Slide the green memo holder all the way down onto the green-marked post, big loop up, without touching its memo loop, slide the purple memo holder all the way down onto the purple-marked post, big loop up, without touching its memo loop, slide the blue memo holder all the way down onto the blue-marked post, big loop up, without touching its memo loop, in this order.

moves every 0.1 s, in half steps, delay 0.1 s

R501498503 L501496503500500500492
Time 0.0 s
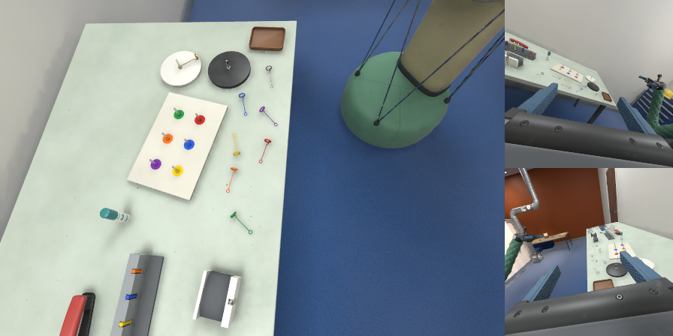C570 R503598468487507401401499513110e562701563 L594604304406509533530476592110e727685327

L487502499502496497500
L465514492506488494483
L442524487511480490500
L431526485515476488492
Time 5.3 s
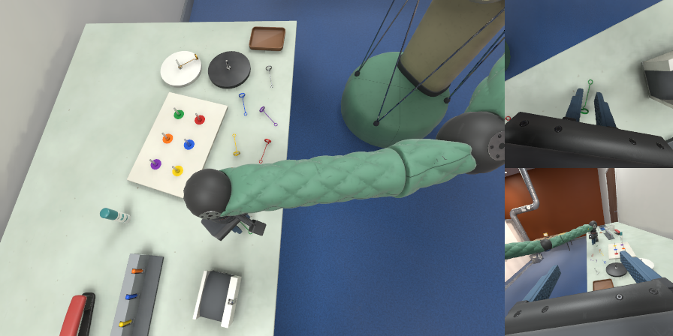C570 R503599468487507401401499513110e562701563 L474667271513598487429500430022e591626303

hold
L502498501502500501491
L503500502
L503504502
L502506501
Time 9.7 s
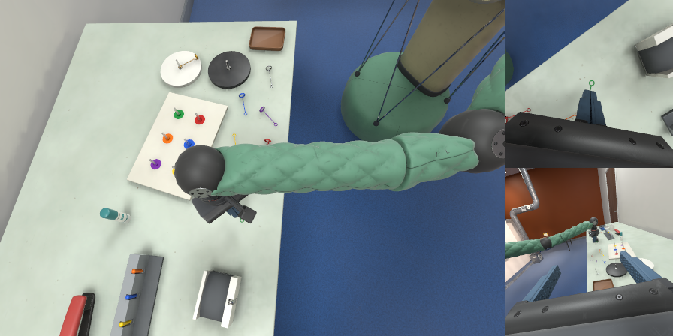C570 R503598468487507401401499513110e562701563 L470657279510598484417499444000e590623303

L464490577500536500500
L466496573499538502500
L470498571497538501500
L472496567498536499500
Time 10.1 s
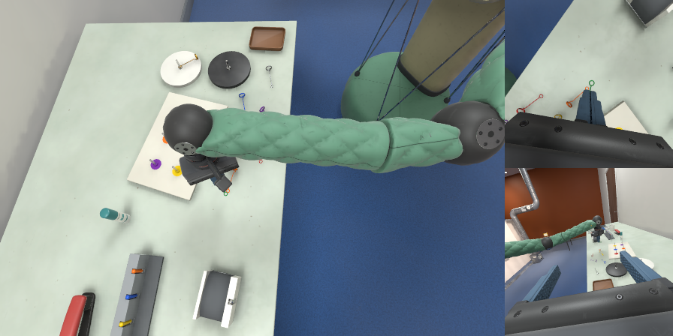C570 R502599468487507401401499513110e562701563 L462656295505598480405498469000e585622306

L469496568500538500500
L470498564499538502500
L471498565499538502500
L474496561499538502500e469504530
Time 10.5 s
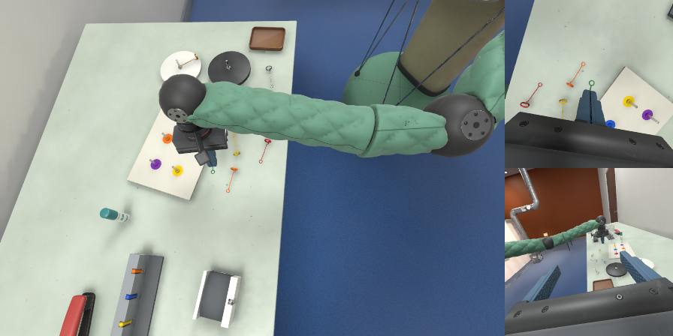C570 R502599468487507401401499513110e562701563 L455656310499598478400498497000e581621310

L474496561497538501500
L470498564497538501500
L472496560499536502500
L470496564500538500500
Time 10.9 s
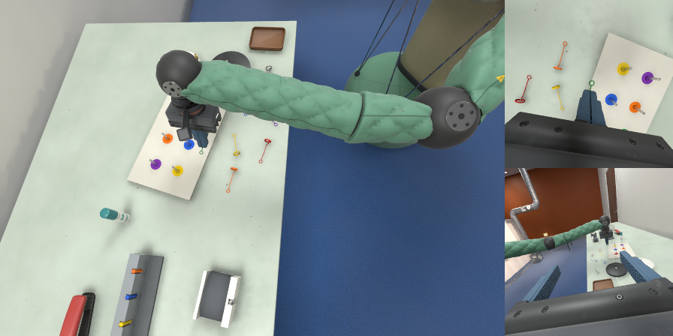C570 R502599468487507401401499513110e562701563 L448656323493597477403499525000e577621314

L470498564498538499500
L466498566497538501500
L464496569499536502500
L463496571499536502500
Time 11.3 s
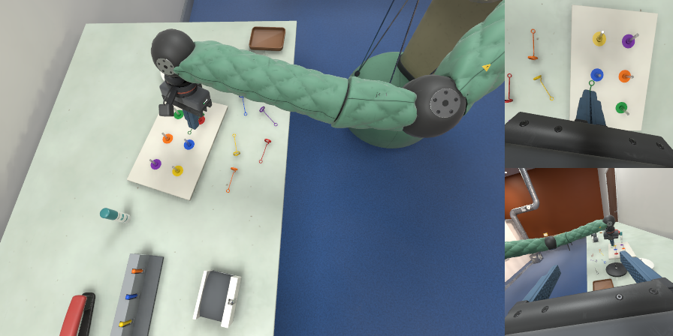C570 R502599468487507401401499513110e562701563 L441656338487597479414499551000e571620320

L463498571499534502500
L464500565499530502500
L467504560499524502500
L476510546500518500500
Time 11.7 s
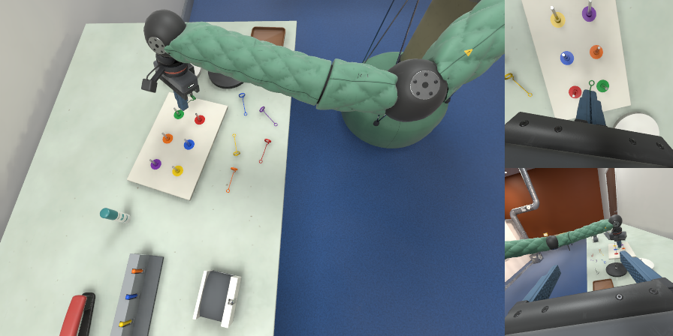C570 R502599468487507401401499513110e562701563 L432656353482597482429500570000e565618328

L486516529500510500500
L496516514
L501510503
hold
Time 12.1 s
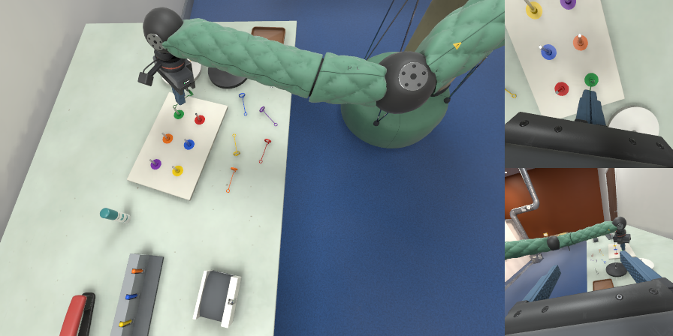C570 R502599468487508401401499513110e562701563 L429660358481597483433500575000e561619333

hold
hold
L503496499
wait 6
L500498500
L497498501
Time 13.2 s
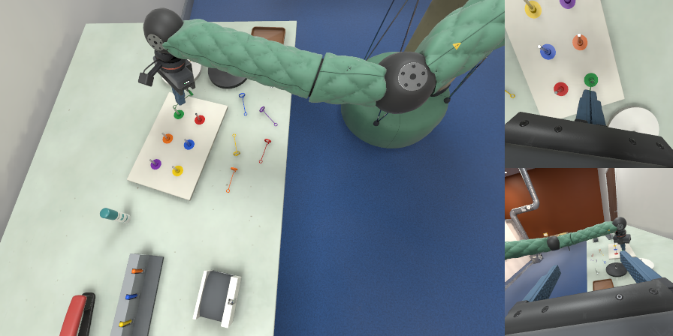C570 R502599468487507401401499513110e562701563 L429660358481597483433500575000e561619334

hold
L502498501
hold
L503498499
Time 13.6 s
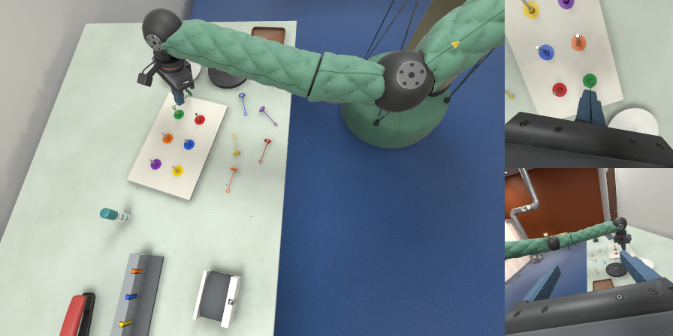C570 R502599468487507401401499513110e562701563 L428661358481597483433500575000e561619334

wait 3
L503498499
L503500499
L503500499
L503500499
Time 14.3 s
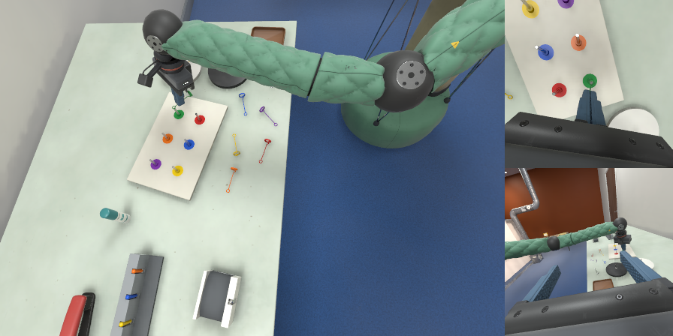C570 R502599468487507401401499513110e562701563 L428661358481597483433500575000e561619334

hold
L504498500
L504498500
hold
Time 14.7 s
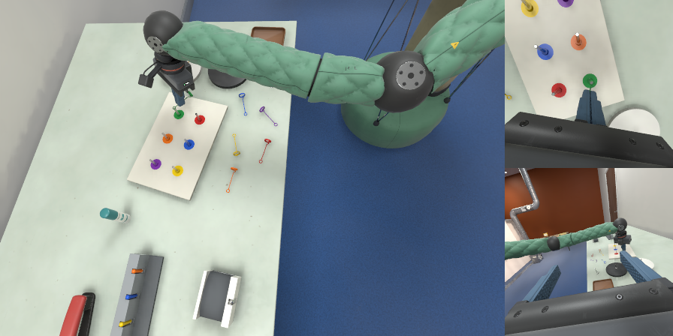C570 R502599468487507401401499513110e562701563 L428662358481597483433500575000e561619334

L503498499
L503500499
L503500499
L503500499
L503500499
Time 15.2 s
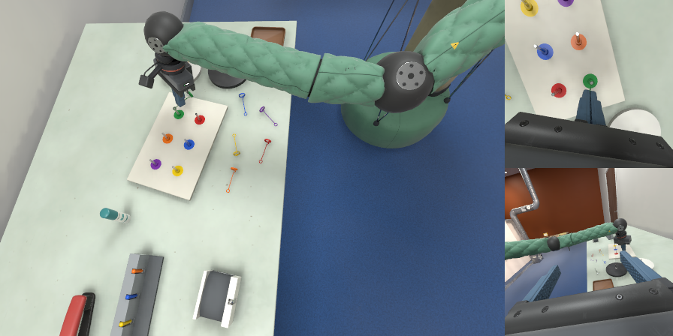C570 R502599468487507401401499513110e562701563 L428662358481597483433500574000e561620334

hold
hold
hold
L503498499
L503504499
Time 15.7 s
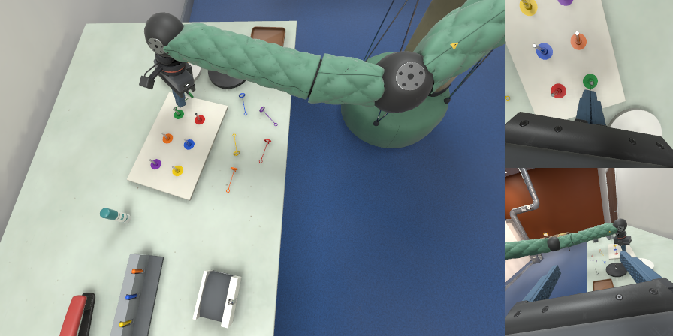C570 R502599468487507401401499513110e562701563 L428663358481597483433500575000e561620334

L503508499
L503508499
L504506500
L504508500
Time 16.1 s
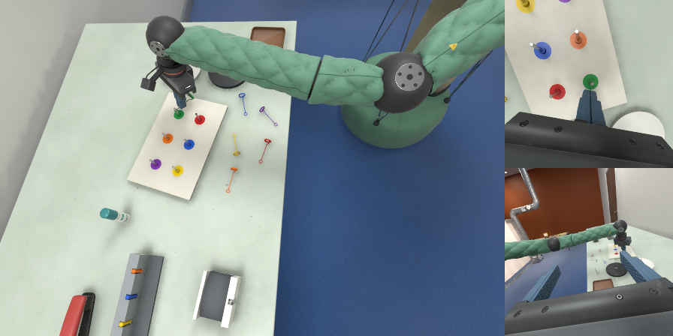C570 R502599468487507401401499513110e562701563 L428665358481597483433500575000e561621335

L503508499e493512519
L503508499e489512521
L503508499
L503508499
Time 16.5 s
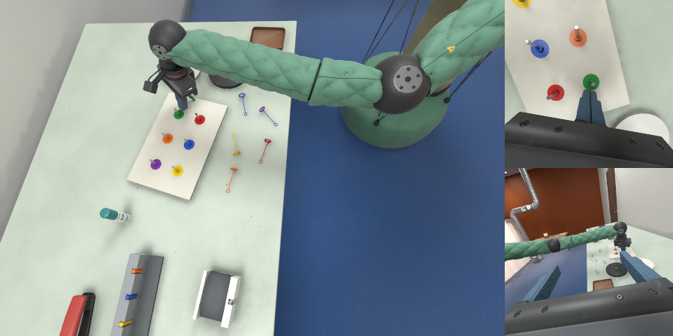C570 R502599468487507401401499513110e562701563 L428668358481597483433500575000e561623335

L503506499
L503502499
L503500499
hold
hold
